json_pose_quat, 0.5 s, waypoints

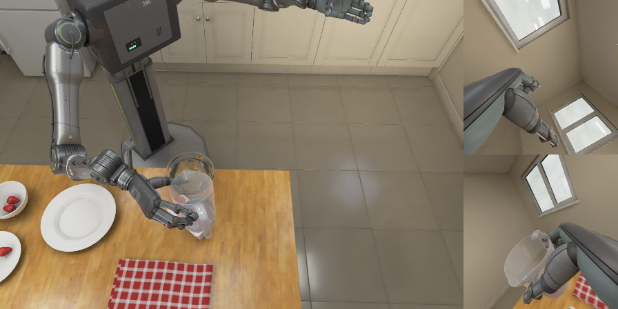R 814 -321 330, 53 75 -40, 85 -48 22, 114, tips 16 -15 146, 25 124 148, 5 116 150, -15 116 144, -33 116 126. L 734 456 523, 73 -67 17, -67 -74 -7, 114, tips 18 13 147, 25 -124 148, 5 -124 149, -15 -125 145, -33 -123 122. Camera 1194 -516 1138, -41 39 -82, 69 73 0
{"right": {"position": [0.814, -0.321, 0.330], "rotation": [0.189, -0.691, -0.472, -0.513], "gripper": 0.114, "thumb": [0.016, -0.015, 0.146], "index": [0.025, 0.124, 0.148], "middle": [0.005, 0.116, 0.150], "ring": [-0.015, 0.116, 0.144], "little": [-0.033, 0.116, 0.126]}, "left": {"position": [0.734, 0.456, 0.523], "rotation": [0.251, 0.592, -0.256, 0.722], "gripper": 0.114, "thumb": [0.018, 0.013, 0.147], "index": [0.025, -0.124, 0.148], "middle": [0.005, -0.124, 0.149], "ring": [-0.015, -0.125, 0.145], "little": [-0.033, -0.123, 0.122]}}

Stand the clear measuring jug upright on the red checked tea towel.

{"right": {"position": [0.838, -0.419, 0.308], "rotation": [0.199, -0.730, -0.426, -0.496], "gripper": 0.102, "thumb": [0.017, 0.028, 0.148], "index": [0.024, 0.089, 0.153], "middle": [0.005, 0.097, 0.150], "little": [-0.033, 0.117, 0.126]}}
